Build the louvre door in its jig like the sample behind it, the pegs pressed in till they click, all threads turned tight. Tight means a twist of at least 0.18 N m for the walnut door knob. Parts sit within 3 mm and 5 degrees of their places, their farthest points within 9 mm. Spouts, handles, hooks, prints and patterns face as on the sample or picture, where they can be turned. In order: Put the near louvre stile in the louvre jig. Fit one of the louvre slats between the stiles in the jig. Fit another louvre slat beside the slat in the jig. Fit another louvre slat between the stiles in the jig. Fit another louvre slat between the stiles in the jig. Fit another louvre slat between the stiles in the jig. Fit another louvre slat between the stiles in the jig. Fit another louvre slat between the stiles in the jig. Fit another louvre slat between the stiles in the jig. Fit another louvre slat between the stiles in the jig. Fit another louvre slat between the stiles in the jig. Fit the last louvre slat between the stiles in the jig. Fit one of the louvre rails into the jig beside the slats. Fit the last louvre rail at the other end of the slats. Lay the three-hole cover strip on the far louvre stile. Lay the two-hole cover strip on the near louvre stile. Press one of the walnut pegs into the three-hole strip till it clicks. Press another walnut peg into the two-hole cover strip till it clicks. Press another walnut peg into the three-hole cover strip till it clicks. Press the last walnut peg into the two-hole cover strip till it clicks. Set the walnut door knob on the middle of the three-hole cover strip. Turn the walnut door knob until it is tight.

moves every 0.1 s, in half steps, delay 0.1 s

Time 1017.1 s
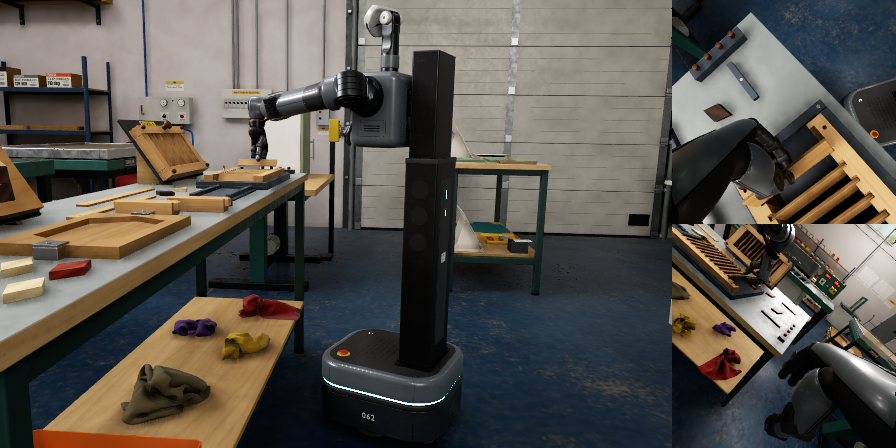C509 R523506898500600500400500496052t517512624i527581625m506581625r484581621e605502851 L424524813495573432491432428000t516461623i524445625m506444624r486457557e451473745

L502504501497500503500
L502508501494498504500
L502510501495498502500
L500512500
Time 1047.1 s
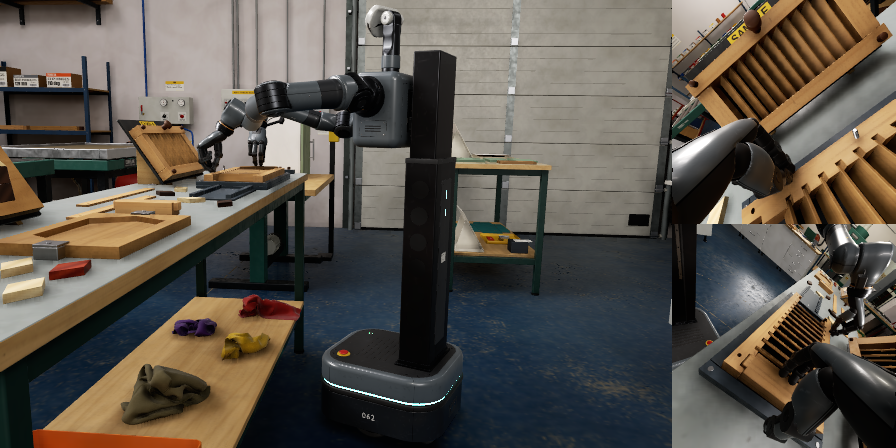C509 R424524821501599511492511401057t517510624i527584625m506583625r487540567e508487845 L392528746506600500600494493000t515458622i524450625m506452624r487459563e454471662

R495524502i500498499
hold
R496522505
R496520505i500498500
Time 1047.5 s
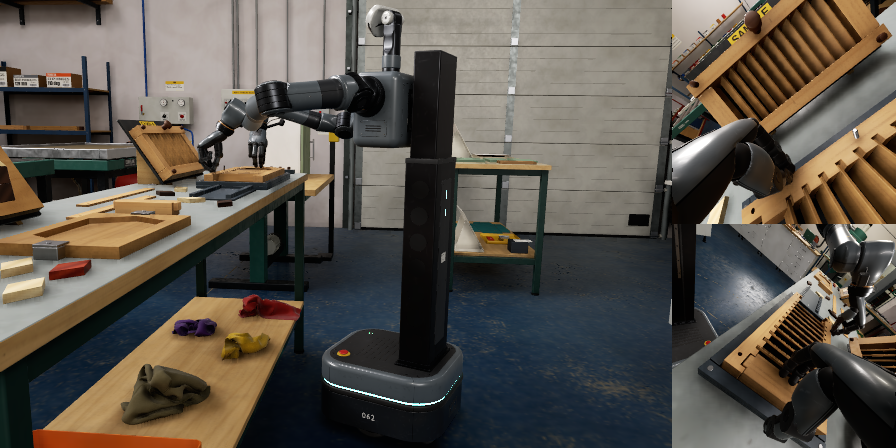C509 R424526821500600510492510401056t517510624i527584624m506582624r487540567e508488845 L392528746506600500600494493000t515458622i524450625m506452624r487459564e454471662

hold
R496512505i500498501m500502501
R498500506
R498498510 L503536497
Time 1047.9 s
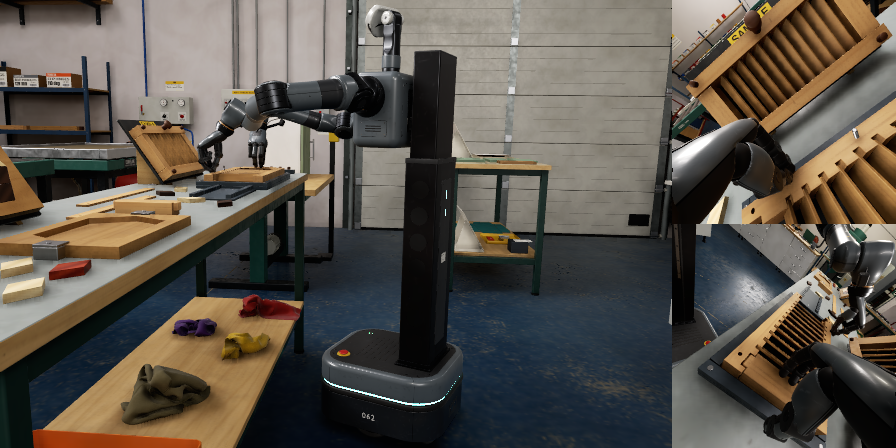C509 R424526821501600510492510401056t517510624i527584624m506583624r487540567e508488845 L392528746506600500600494493000t515458622i524450625m506452624r487459564e454471662

R496502516 L505536498
R496510516i500501500
R496518509m500499500
R496528505
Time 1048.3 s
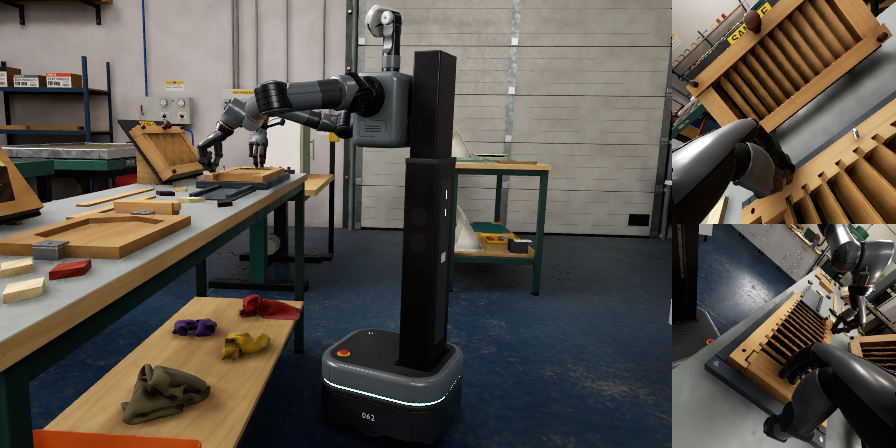C509 R425526823500599510492510401056t517510624i527582625m506585625r487540567e509488846 L392528746506600500600494493000t515458622i524450625m506452624r487459564e454471662

R496534505
R496536505
Ri500503501 L503536499
Ri500504501
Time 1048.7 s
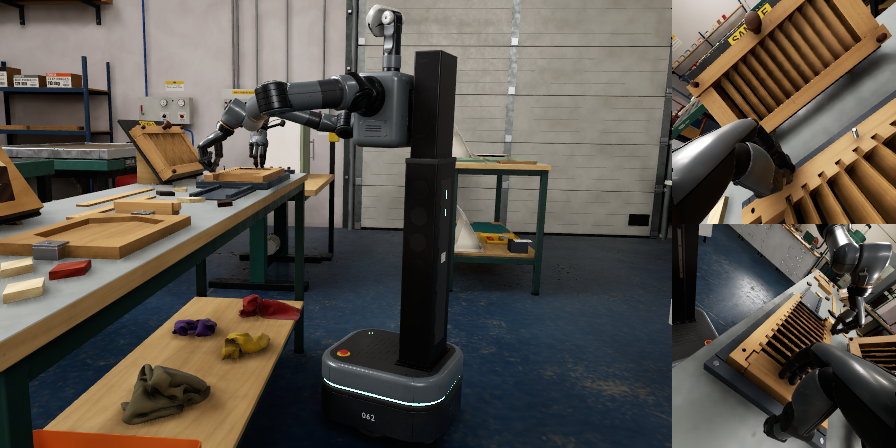C509 R425526823500600509492509401054t517510624i527580624m506583624r487540567e509488845 L392528746505600500600495493000t515458622i524450625m506452624r487459564e454472662

Ri500505501m500500501
hold
R495524507t500504500i500496501m500495501 L504526500t502500500i500501499m500498500
R495504507 L509510499t501512502i501487502m500485502r500500502
R497480507i500495500m500495500 L512486498t501527502i503473501m500473502r500500503
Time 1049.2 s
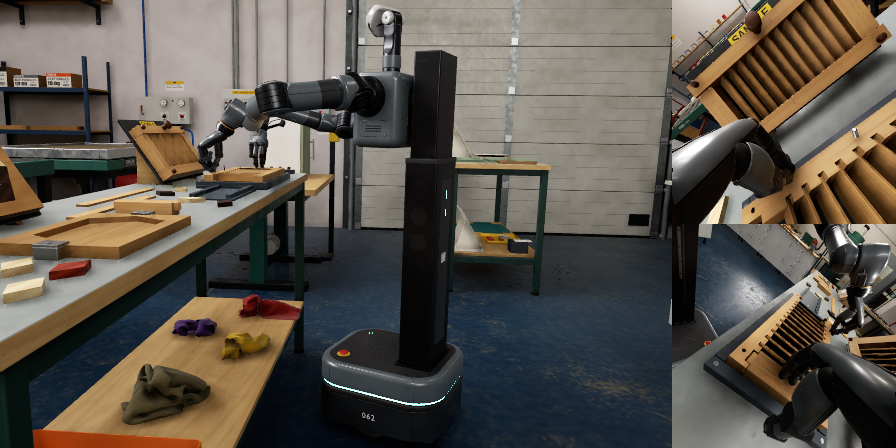C509 R425526823500600508492508401054t517511624i527580624m506583624r487540567e509488845 L392528746506600500600494493000t516457622i524450625m506451624r487459564e454471662

R501454507504502500500t500504500i499495500m500495500 L512460498t501532501i503469500m500470501
R520444515502508501500t500504500i499494500m500494500 L508438492500498500500t501524500i502476498m500477500e504460491
R548460531501518503500t500504500m500495500e547508548 L507440479500494500500t500512499m500488499e508460486
R567480547499526502500t500504500i499494500m500495500e576522562 L504458454500488500500t500504500
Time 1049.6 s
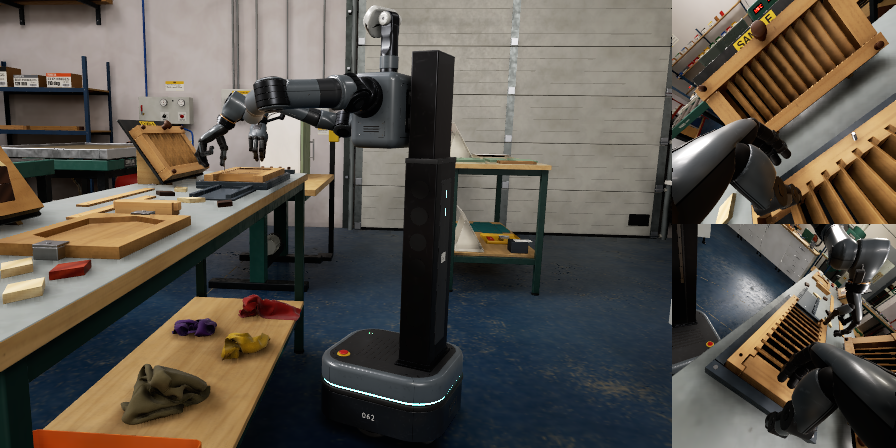C509 R426519825501599510490510401043t517516624i526574625m506576625r487540567e510486848 L394521745508600499599492493048t517486624i526422626m506422625r487459566e455467661

R579488561497532501500t500505500i499494500m500495500 L501480425500482500500
R585492566497536501500t500505500i499494500m500495500 L500494405499476502500
R589492563497538501500t500505500i499494500m500495500 L500500394497472501500
R589490563497536501500t500505500i499493500m500495500 L501500392498472499500
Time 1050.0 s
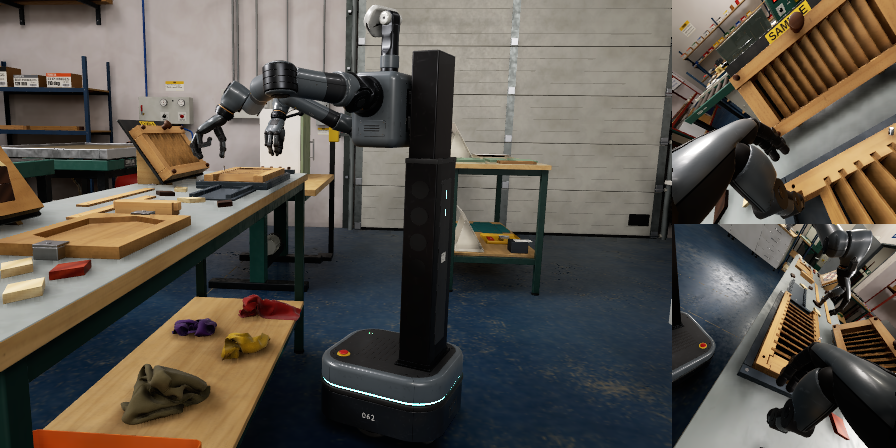C509 R442515837502600509467509406031t517521624i525567625m506569625r487540567e530492861 L394515730507600500600493506057t517490624i527417625m506417624r487459566e463457653

R588490564497536501500t500506500i499493500m500495500 L501500392500474500500
R587492566497536501500t500506500i499493500m500495500 L500502394499474502500
R586492564497536501500t500506500i499493500m500495500 L500502394497472501500
R586492564497536501500t500506500i499493500m500494500 L501500392497472501500
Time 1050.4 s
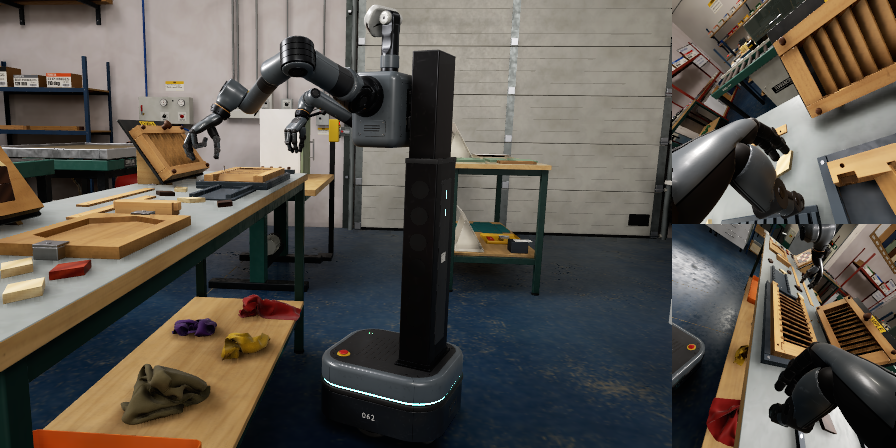C509 R459513849502600507445507417019t517526624i525560625m506564625r487540567e554494868 L394515710506600501597494524056t517490624i527417625m506417624r487459566e475442647

R588492564497536501500t500506500m500494500 L501500392499472502500
R588492564497536501500t500506500i500496499m500494500 L500500394499472502500
R588492564497536501500t500506500m500494500e595502481 L501500392498472499500
R588492564497536501500t500506499m500495499e585508472 L499502392497474501500
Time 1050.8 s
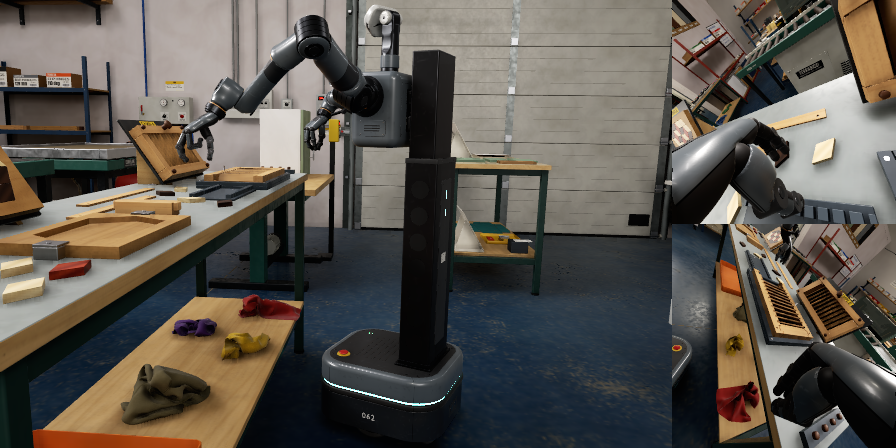C509 R481510865502600504422504438004t517534624i524552625m506556625r487540567e578493868 L394515684505600502588495546056t517490624i527417625m506417624r487459566e485430647

R586492564497534501500t500506500 L499502393497474501500
R588492564500536500500t500505498i500498499m500498499 L501500392499472502500e517488501
R588492564498536499500t501514495i499493497m500494497r500500498 L501500392499472502500
R586492564497534501500t503525488i499486494m500488494r500500497 L500500394497474501500
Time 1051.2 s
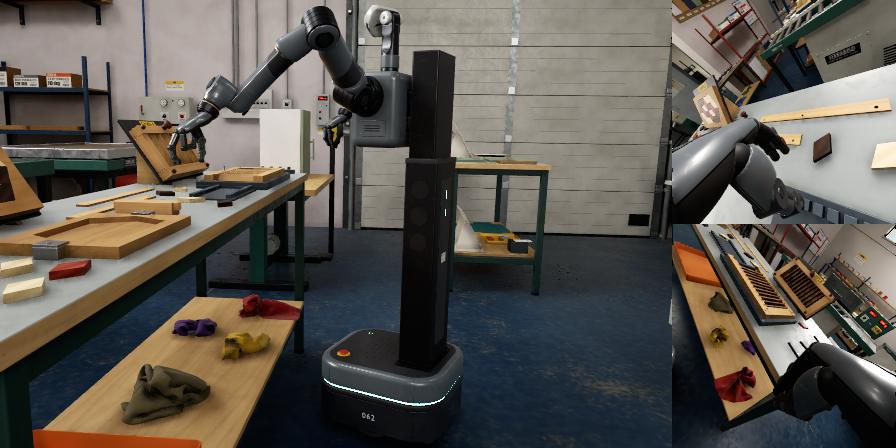C509 R500508879501600503408502461000t517539624i524552625m506552624r487540567e596496861 L394515660504600502577496564056t517490624i527417625m506417624r487459566e490425648

R581494561497534501500t502519493i499490496m500492496 L500502394497472501500
R570496555498530499500t502509497i500494498m500497499r500500497 L499500393499472502500
R559496546498524499500t501500500i500499500m500502501r500500497 L500500394497474501500
R545498534500518500500t500500499r500500497 L500502394497474501500
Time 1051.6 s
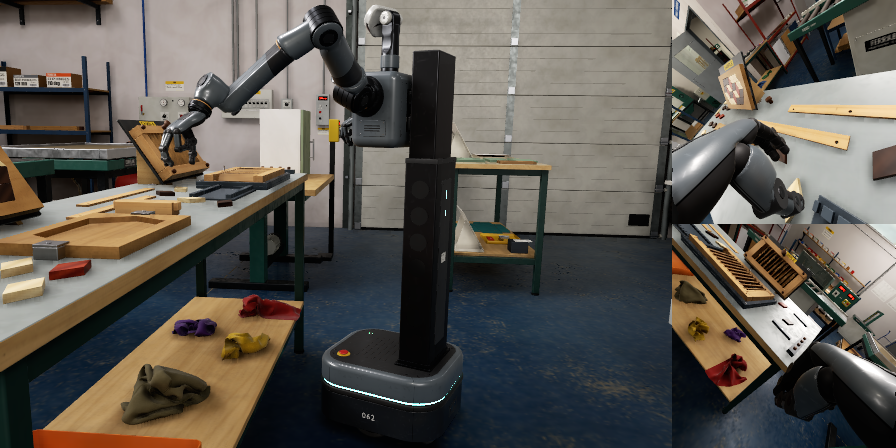C509 R517506892500600501401500485000t516542623i524551625m506548623r487540564e606498854 L394514637503600502562497578056t517490624i527417625m506417624r487459566e491424648

R532498522500514500500r500500497 L500502394497472501500
R517500511i500498499r500501498 L500500394499472502500
R507500505r500501499 L499500392499472502500
R501502503500500500500r500501501 L499500393497472501500
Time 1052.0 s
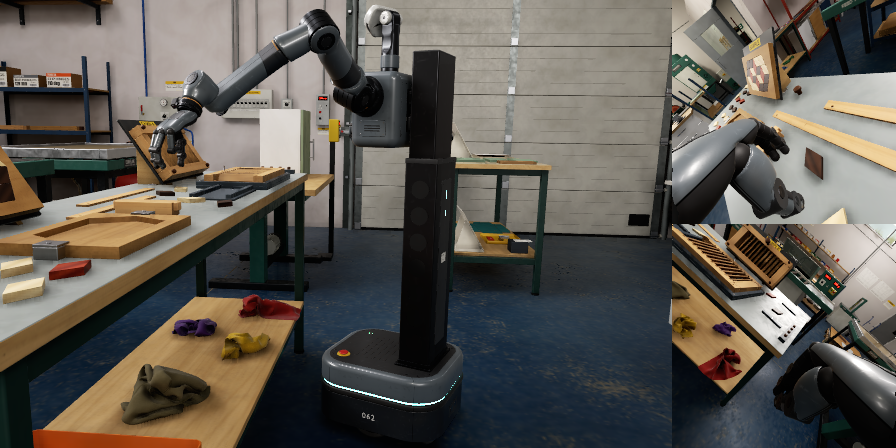C509 R525506897499600500400499496000t516540623i524552625m506550624r487540560e608500851 L395514613501600501545498589056t517490624i527417625m506417624r487459566e488428647

L500500394497472501500
R498500499 L500500394497474501500
L499500398497474501500
L500506407497476501500
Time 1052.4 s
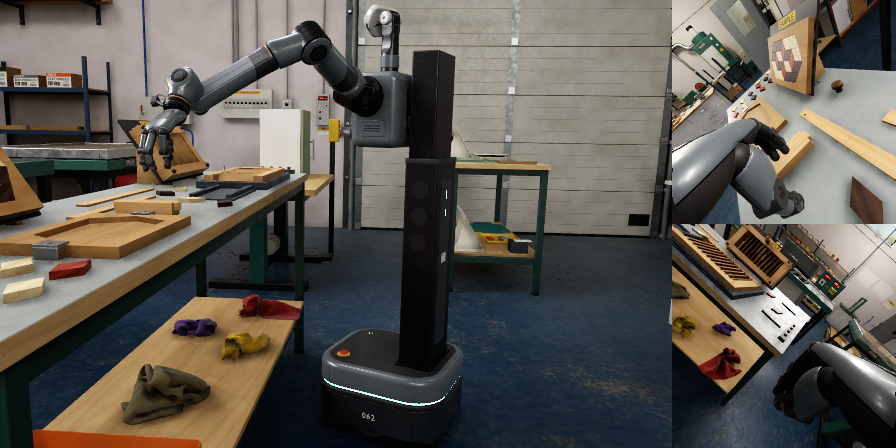C509 R525506897499600500400499496000t516540622i524552625m506550624r487541561e608500851 L395514590501600501526499597056t517490624i527417625m506417624r487459566e482436645

L499514424497480501500
L500526448497486501500
Rt501503500i500498499 L500542474
L499546491
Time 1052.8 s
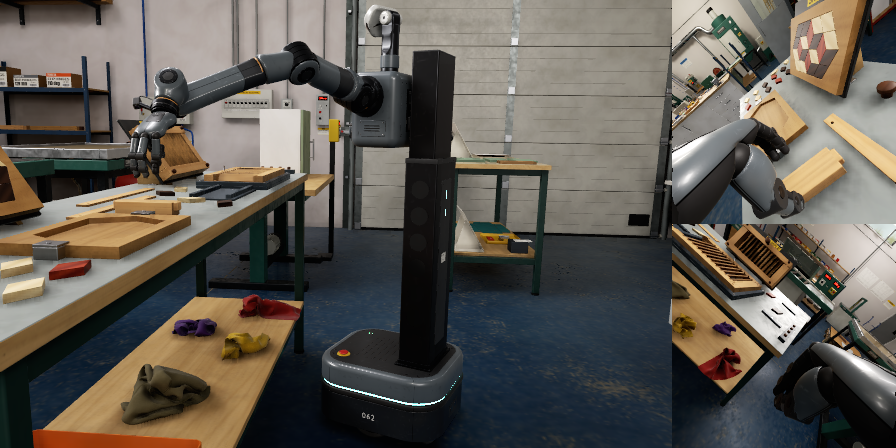C509 R524506897499600500400499495000t516540622i524552625m506550624r487541561e608500851 L395517573500600500511500599056t517490624i527417625m506417624r487459566e474449645

L499536497
L498522499500500500500
Ri500497499
hold
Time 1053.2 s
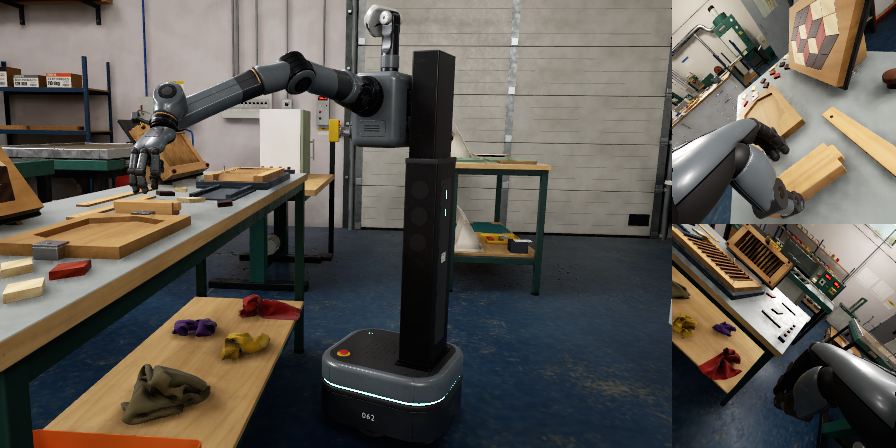C509 R524506897499600500400499496000t517541623i524552625m506550624r487541561e608500851 L395525572500600500510500599056t517490624i527417625m506417624r487459566e472455645

hold
hold
hold
L498514499500498500500
Rt500502499i500498499m500499500 L494530498
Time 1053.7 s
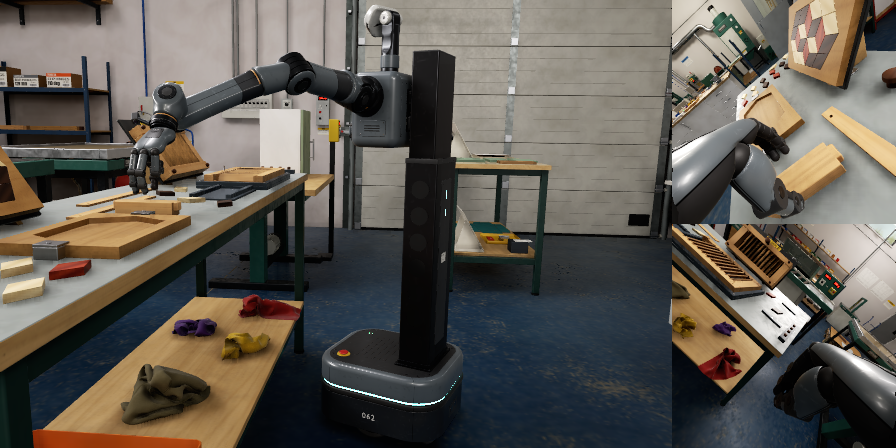C509 R524506897499600500400499496000t517541623i524552625m506550624r487541561e608500851 L395525572500600500510500599056t517490624i527417625m506417624r487459566e472455645

L494536500
R500500500 L496532500
L500526500
Ri500498500 L503518499
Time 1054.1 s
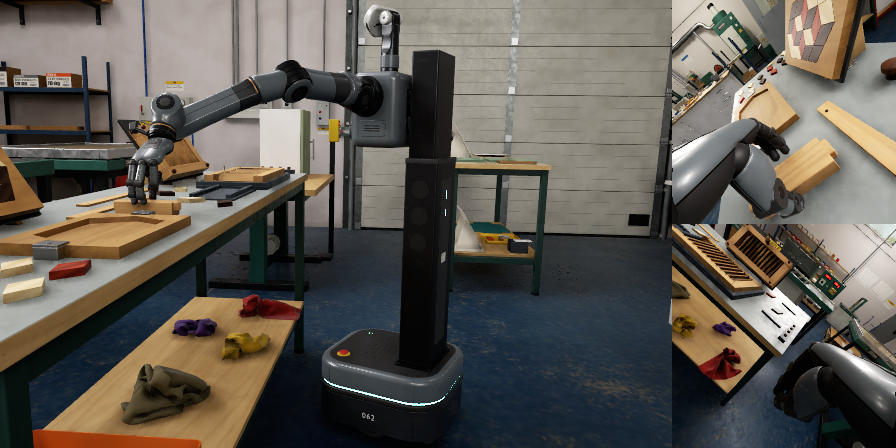C509 R524506897499600501400499495000t517541623i524552624m506550624r487541561e608500851 L393532571500600500510500600056t517490624i527417625m506417624r487459566e470461647

Ri500497500 L502510501
L500504500
Ri500497499
hold
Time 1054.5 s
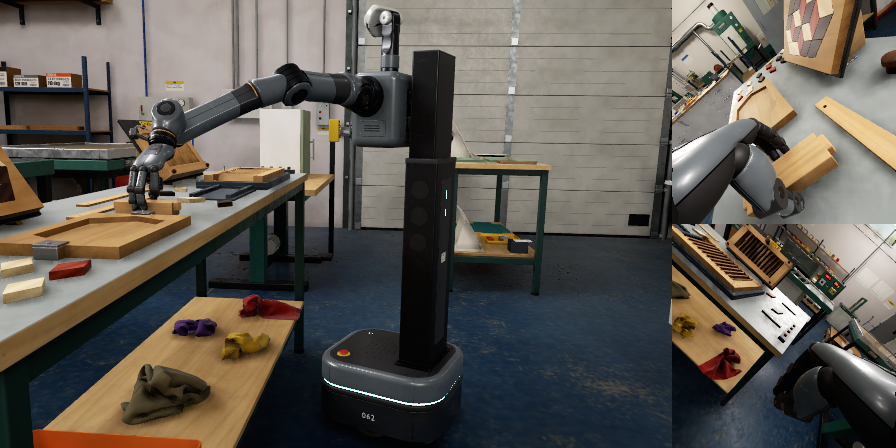C509 R525506897499600500400499496000t517540623i524552625m506550624r487541561e608500851 L394535571500600500509500600056t517490624i527417625m506417624r487459566e469462647

Lt500496500i500502500m500503500
Lt500494500i500504500m500505500
hold
Lt500496500i500505500m500505500
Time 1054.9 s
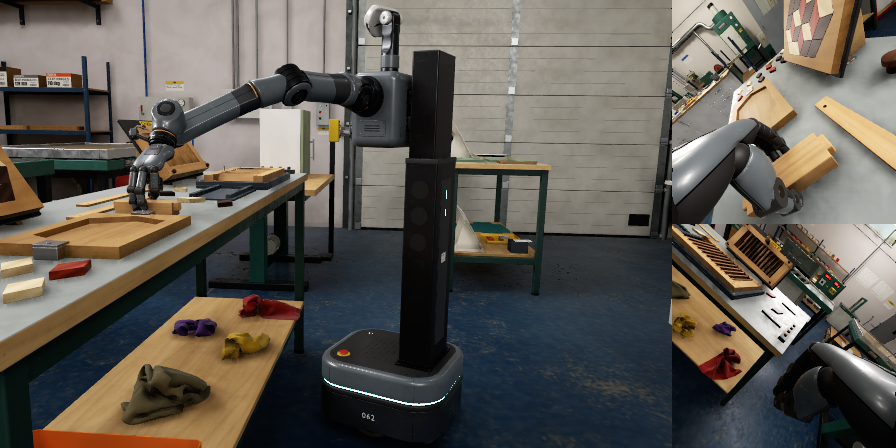C509 R525506897499600500400499496000t517540623i524551625m506549624r487541561e608500851 L394535571500600500510500600050t517486624i527420625m506420625r487459566e469462647

Lt500496500i500505500m500505500
Li499506500m500505500
Lt500496500i499506500m500501500
Lt500492499i500505499m500504499
Lt502473493i499513497m500512496r500500498
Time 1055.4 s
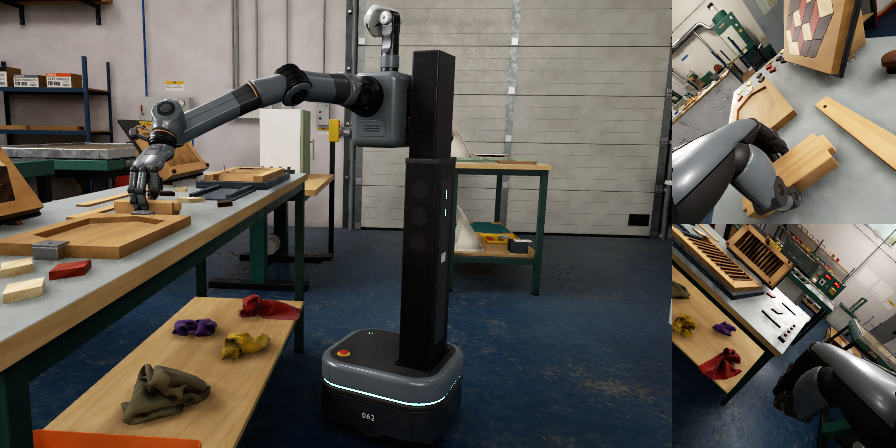C509 R525506897499600500400499496000t517540623i524551625m506549624r487541561e608500851 L394535571500600500510500600043t517484624i526425625m506424625r487459566e469462647

Lt504458485i498521494m500520493r500500497
R496500498 L500496500t506454482i498523493m500522492
R484502487 L500484500t506454481i498526492m500524491r500500497
R468502474501502498500 L500468500r500500497
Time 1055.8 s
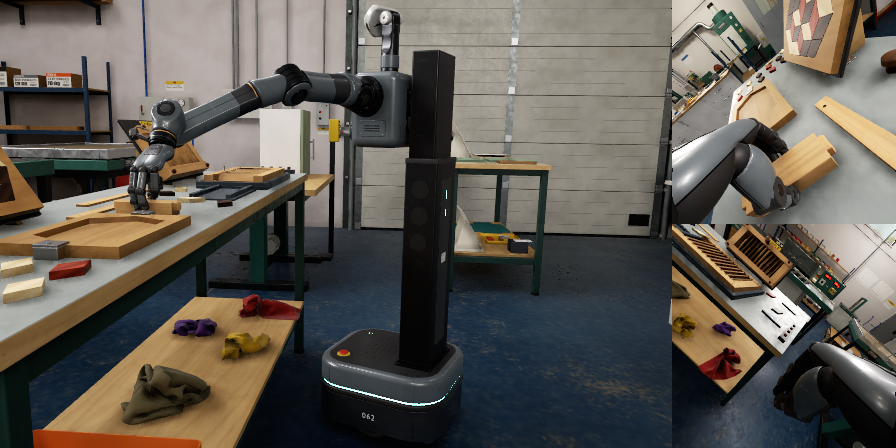C509 R524506897499600500400499496000t517540623i524551625m506549624r487541561e608500851 L394535571500600500510500600039t516480623i526426625m506425624r487459564e469462647

R446502458 L501446498
R428504444498502499500 L502428501r500500497
R416506435499502497500 L503422508500504500500
R413506434501502498500 L504428517500510500500
